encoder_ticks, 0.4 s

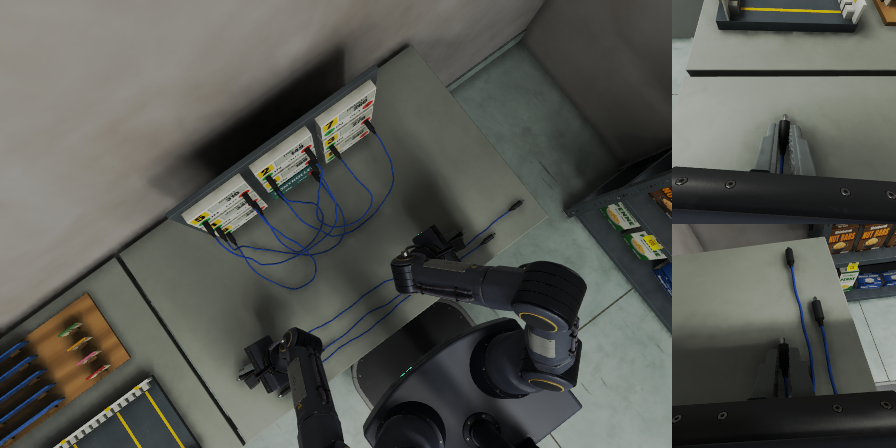R joints -33 37 -10 115 -52 75 152, 374 -223 23, -3 -71 -71, -100 4 0, 11. L joints -21 29 -23 119 -71 59 137, 411 359 23, 9 70 -71, 99 -12 0, 11. Torso joints 445. Base. Camera 436 59 1260, 11 -6 -99, -60 -80 -2
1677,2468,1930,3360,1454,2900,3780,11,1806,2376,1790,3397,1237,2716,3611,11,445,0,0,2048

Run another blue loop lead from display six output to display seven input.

1624,2335,1960,3349,1427,2984,3616,0,1753,2288,1817,3409,1227,2758,3483,0,445,0,0,2048
